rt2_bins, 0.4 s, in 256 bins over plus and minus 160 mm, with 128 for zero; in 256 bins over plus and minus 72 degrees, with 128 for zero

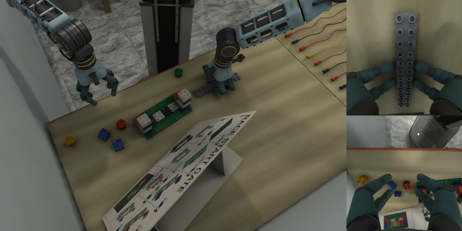R 354 -182 109, 9 10 -99, -55 83 3, 50, tips 19 -33 131, 19 33 131, -19 32 130, -19 -33 131. L 226 201 -2, -1 0 -100, 87 49 0, 37, tips 19 27 111, 19 -27 111, -19 -27 112, -19 27 111. Base. Camera 795 61 792, -48 -2 -88, -4 100 0

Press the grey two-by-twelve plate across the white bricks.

0 128 128 128 128 128 128 141 128 128 128 128 128 128 128 128 128 128 128 128 128 128 128 128 128 128 199 128 122 126 128 133 126 128 133 126 128 123 126 128 128 128
